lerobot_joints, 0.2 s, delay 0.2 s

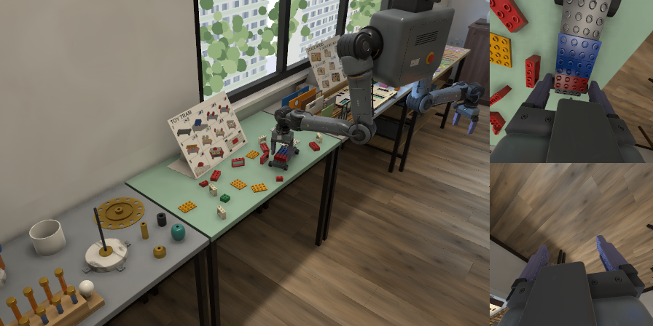R joints -2 -3 96 98 31 -95 -22, -56 -603 77, 0 0 -100, -97 26 0, 94. L joints -18 -8 24 110 -12 -91 -74, 296 353 63, 0 1 -100, -87 -50 0, 72. Torso joints 564. Base. Camera -960 1433 1080, 69 -48 -54, -57 -82 0
{"right_j1.pos": -2.4, "right_j2.pos": -3.2, "right_j3.pos": 96.2, "right_j4.pos": 97.6, "right_j5.pos": 31.4, "right_j6.pos": -95.4, "right_j7.pos": -22.4, "right_grip.pos": 100, "left_j1.pos": -17.7, "left_j2.pos": -8.1, "left_j3.pos": 24.2, "left_j4.pos": 110.5, "left_j5.pos": -11.6, "left_j6.pos": -90.9, "left_j7.pos": -74.1, "left_grip.pos": 77, "t1.pos": 563.8, "forward.pos": 0.0, "left.pos": 0.0, "turn_left.pos": 0.0}

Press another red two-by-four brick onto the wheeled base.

{"right_j1.pos": -2.3, "right_j2.pos": -3.2, "right_j3.pos": 96.1, "right_j4.pos": 97.5, "right_j5.pos": 31.4, "right_j6.pos": -95.3, "right_j7.pos": -22.3, "right_grip.pos": 100, "left_j1.pos": -11.4, "left_j2.pos": -6.6, "left_j3.pos": 23.4, "left_j4.pos": 108.2, "left_j5.pos": -15.9, "left_j6.pos": -95.6, "left_j7.pos": -80.3, "left_grip.pos": 78, "t1.pos": 564.0, "forward.pos": 0.2, "left.pos": 0.1, "turn_left.pos": 0.0}
